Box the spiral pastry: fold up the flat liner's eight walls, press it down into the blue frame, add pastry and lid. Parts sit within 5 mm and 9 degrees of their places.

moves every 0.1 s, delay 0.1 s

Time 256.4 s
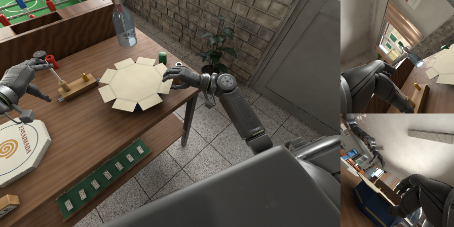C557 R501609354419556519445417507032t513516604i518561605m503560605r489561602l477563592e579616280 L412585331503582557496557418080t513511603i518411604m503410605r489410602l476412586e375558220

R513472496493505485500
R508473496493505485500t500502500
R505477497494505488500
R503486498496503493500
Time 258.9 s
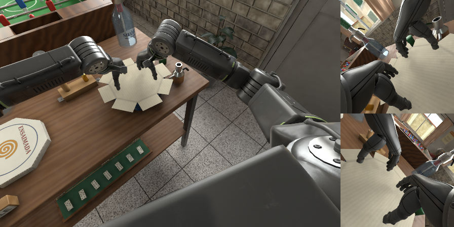C557 R479608366500600500427500568070t513498605i518580605m503580605r489581603l477581589e563584323 L454608356500600500495500400069t513501605i518420606m503419605r490419602l476418589e403557276

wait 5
R499499499 L499499498
hold
hold
hold
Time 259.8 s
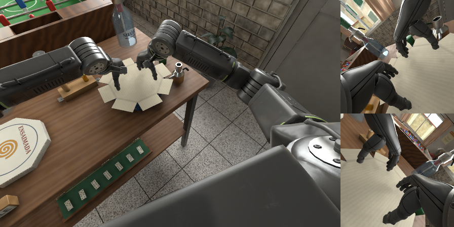C557 R478608366500600500427500568070t513498605i518580605m503580605r489581603l477581589e563584323 L454608356500600500495500400069t513501605i518420606m503419605r490419602l476418589e403557275

hold
R500505499 L500505499
R500511499500501499500e502499500 L501510499
R501515499e503498500 L501514500500501500500
R502514499500502500500e504497500 L501514501500502500500
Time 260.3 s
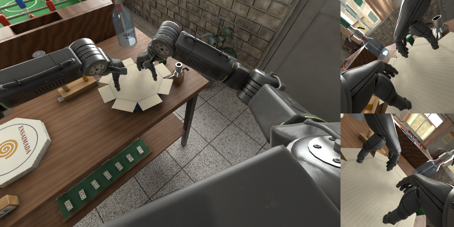C557 R478609366500600500427500568070t513498605i518580605m503580605r489581603l477581589e563584323 L454609356500600500495500400069t513501605i518420606m503419605r490419602l476418589e403557276

R502512499500503500500e503500499 L501513501500503500500
R501511498500503500500 L501511501500503500500
R501514499 L500513500
R501518500 L500517501
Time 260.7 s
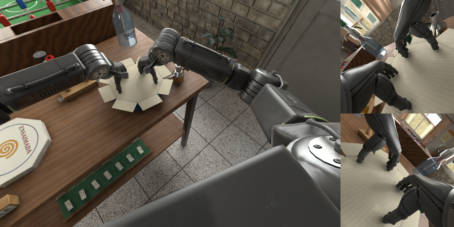C557 R479613367500600501429499570070t512498605i518580605m503582604r489581603l477581589e564584324 L454613358500600501492501400069t513502605i518420606m503420605r490419602l476418589e404560277

R501522500m500499501 L499522500t499500500
R501527500i499500500 L499527500m501499501
R501531500t502501500 L499532500
R501533501m501498502 L499536500
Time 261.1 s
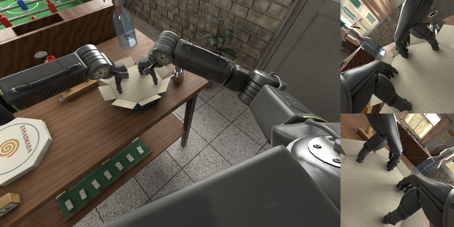C557 R478615368500600501429499571071t512498604i518581605m503582604r489581603l477581589e563585325 L454614359500600500492500400070t512503604i518420606m503420605r490419602l476418589e405561279

R499525501 L498529500
R499512498t500501500m501498501 L499513497t501500500
L500505496t501500500
R500504497500500500500t499500500
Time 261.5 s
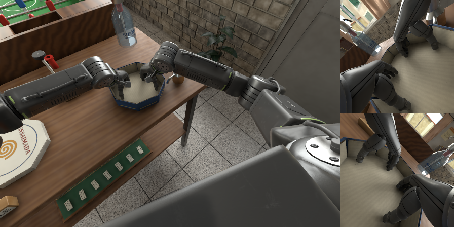C557 R479624366500600500429500571069t513498604i517581605m503580606r489581603l477581589e565587320 L455624357500600499491499400070t512502605i518420606m504418605r490419602l476418589e406565276

R500504499m500499500 Lm500502500
hold
L500502499m500503501
hold
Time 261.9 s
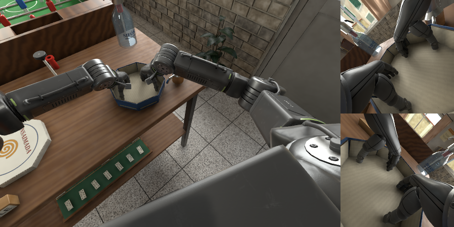C557 R479624367500600501429499571070t513498604i517581605m503581605r489581603l477581589e565588321 L454624358500600501491501400070t513502605i518420606m504418605r490419602l476418589e406566276

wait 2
R500493499 L500492499
R500481499 L500481500m499504501
R500463500 L500463500
R500449499499500500500e500469516 L500449499499500500500m500499500e496472503
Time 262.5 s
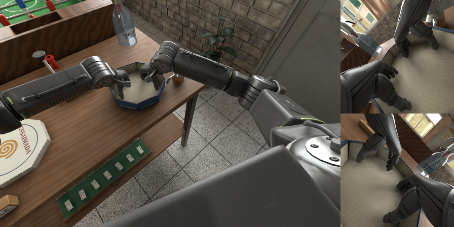C557 R479621366500600500429500571069t513498604i517580605m503580606r489581603l477581589e565587320 L455621357500600500491500400069t513502605i518420606m503421606r490419602l476418589e405565275

R500441498m500501500e503454521 L500441498e497467502
R500439498e504445521 L500439498e496466503
R501439497499500499500e505442518 L501439497499500500500
R502439495e504441514 L502439495
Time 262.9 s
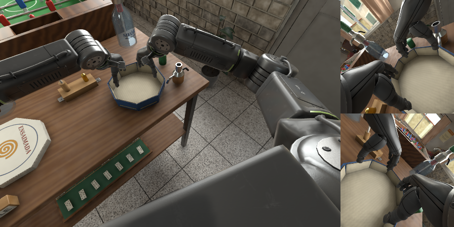C557 R479602366500600500429500571070t512498604i517580605m503581606r489581603l477581589e566575326 L454602357500600500492500400069t513502605i518420606m503420606r490419602l476418589e404555276

R502439493e504440510 L503439493
R503439492e504441506 L503440492
R503439492e504442502 L503440491e502482500
R503441493e503444498 L503441492e503464497
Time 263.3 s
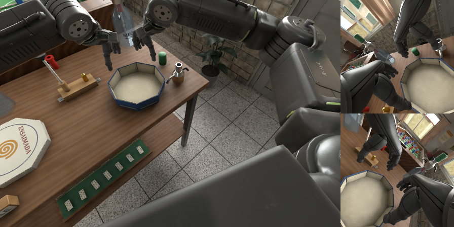C557 R480582364501600499429501571070t512498604i517580605m503581606r489581603l477581589e568554330 L455581355500600499492499400069t513502605i518420606m503420606r490419602l476418589e403544276

R502449494e501452496 L503450493e504461496
R501460494e500463496 L502460494e505461495
R501476496e499479497 L502476496e504479497
Re499490499 Le503490499
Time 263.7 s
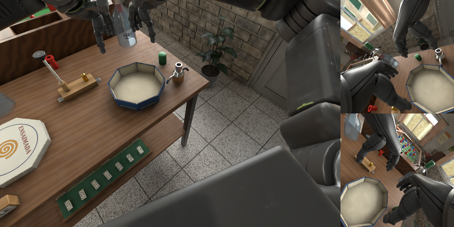C557 R481564362501600499429501571070t512498604i517580605m503581606r489581603l477581589e569535329 L456564353500600499492499400069t513502605i518420606m503420606r490419602l476418589e404531274

R500497499
hold
hold
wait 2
B499503502
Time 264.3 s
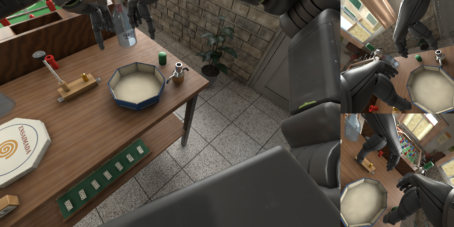C557 R481564362501600499429501571070t512498604i517580605m503581606r489581603l477581589e569535329 L457564353500600499491499400069t513502605i518420606m503420606r490419602l476418589e404530274

B498510506
B496521513
B493533521
B490545528
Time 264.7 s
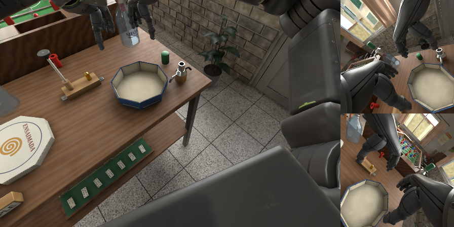C558 R480564362500600499429501571070t512498604i517580605m503581606r489581603l477581589e564535327 L456564353499600499492499400069t513502605i518420606m503420606r490419602l476418589e400530271

L496499496 B487554533
B486560537
B484564540
B484567542
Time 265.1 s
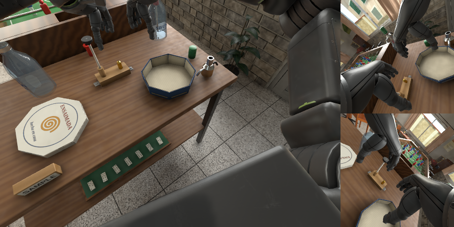C557 R480564362501600499429501571070t512498604i517580605m503581606r489581603l477581589e569535329 L456564353500600499492499400069t513502605i518420606m503420606r490419602l476418589e404530273

B483568543
B484567542
B484564540
B486558536
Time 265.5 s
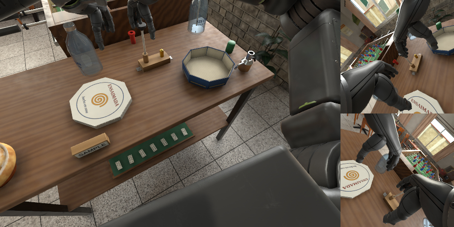C557 R481564362501600499429502571070t512498604i517580605m503581606r489581603l477581589e570535329 L457564353500600499491499400069t513502605i518420606m503420606r490419602l476418589e405530274

B488550532
B491541526
B493531519
B496519512
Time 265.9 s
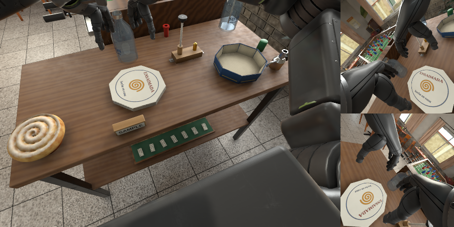C557 R481564362501600499429502571070t512498604i517580605m503581606r489581603l477581589e570535329 L457564353500600499491499400069t513502605i518420606m503420606r490419602l476418589e405530275

hold
hold
hold
hold
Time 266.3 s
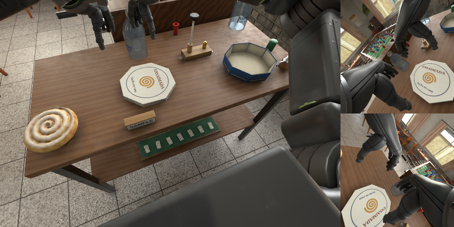C557 R481564362501600499429501571070t512498604i517580605m503581606r489581603l477581589e569535329 L457564353500600499491499400069t513502605i518420606m503420606r490419602l476418589e405530274

hold
hold
hold
hold
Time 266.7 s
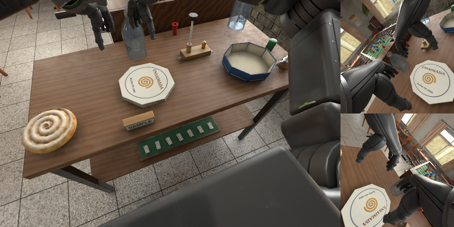C557 R481564362501600499429501571070t512498604i517580605m503581606r489581603l477581589e569535329 L456564353500600499491499400069t513502605i518420606m503420606r490419602l476418589e405530274

R500500498 L500500498
R497502494501499502500 L495500495500498497500
R492506487503498504500 L489500490501495494500
R486512477505497507500 L479501482501490489500
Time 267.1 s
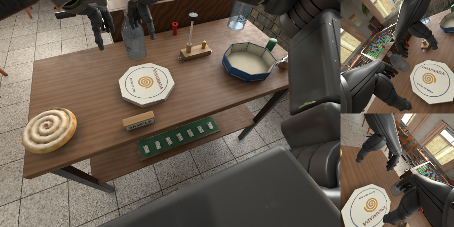C557 R480564362501600499429501571070t512498604i517580605m503581606r489581603l477581589e569535329 L456564353500600499492499400069t513502605i518420606m503420606r490419602l476418589e404530273

R479517467507496510500 L470502474501486484500
R472523456510494514500 L459503465502481478500
R467529448512492517500 L451504458502477474500e451522442
R463533443513491519500 L446505453502475471500e452522430
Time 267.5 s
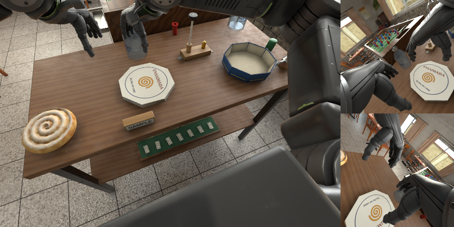C557 R474569353490599507427488567070t512498604i517580605m503581606r489581603l477581589e571539329 L448565346517599502506501400069t513502605i518420606m503420606r490419602l476418589e393534264

R462534440513490520500 L444506451502474470500
R462535439513490520500 L444507451502474469500
R462535439513490520500e470554503 L444507451502473469500
R462535440513491521500e466560499 L445508450501473469500
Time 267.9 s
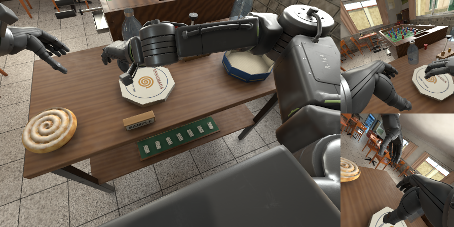C557 R461581334467592519426462555070t512498604i517580605m503581606r489581603l477581589e567551331 L431566331547587515536497407069t513502605i518420606m503420606r490419602l476418589e378542239

R462534440513491521500 L446507450501473469500
R462534441513491521500 L447507450502474470500
R463534443513491520500e463568478 L447507451502474470500
R467532448513492519500e467559475 L448507451502474470500
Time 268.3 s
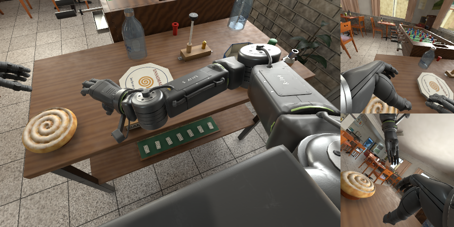C557 R447592314444578527433438540070t512498604i517580605m503581606r489581603l477581589e555572330 L413568315567565535559482422069t513502605i518420606m503420606r490419602l476418589e375548209

R471528454511493516500 L450507452502474471500
R478521465509494513500 L456506457502476474500
R485515475506496509500 L463506464502480478500
R492508486 L473504473501486483500
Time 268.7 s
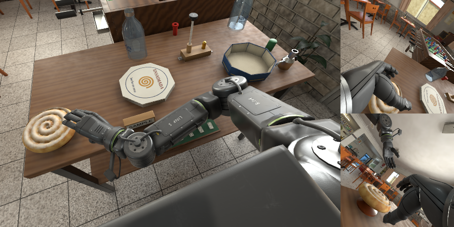C557 R436602298428562531444422526070t512498604i517580605m503581606r489581603l477581589e544590321 L396570300571539558571461441069t513502605i518420606m503420606r490419602l476418589e382548184

R497504493502499503500 L482503482500490488500
L490501490
L496500495500497498500
R501499500500500500500
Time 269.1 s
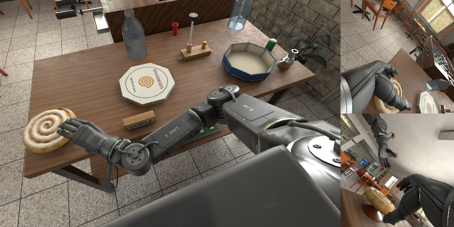C557 R434604295424557532447418522070t512498604i517580605m503581606r489581603l477581589e542594319 L388571293567527569571450451069t513502605i518420606m503420606r490419602l476418589e386547176

hold
L502499500
hold
hold
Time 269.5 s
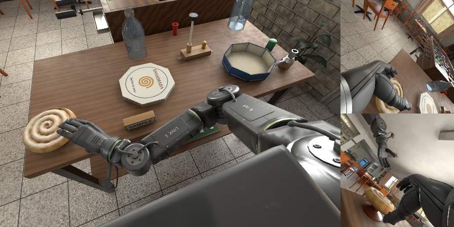C557 R434604295424557532447418522070t512498604i517580605m503581606r489581603l477581589e542594319 L387571292567527569571450451069t513502605i518420606m503420606r490419602l476418589e386547176

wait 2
R502499500 L502499500
L503499500
hold
R502500500
